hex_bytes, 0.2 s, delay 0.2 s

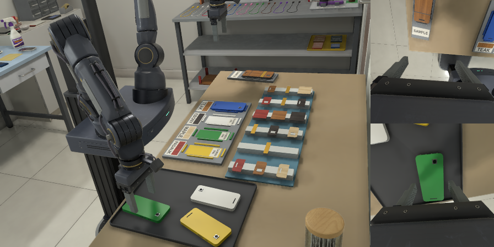R -212 664 765, 0 100 0, -51 0 -86, 74. L 90 484 1591, 0 100 0, -38 0 -92, 110. Base. Camera 712, -7 50 86, 99 14 0

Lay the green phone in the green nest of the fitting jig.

7FC80888180080080054B800800800800800800000800800800
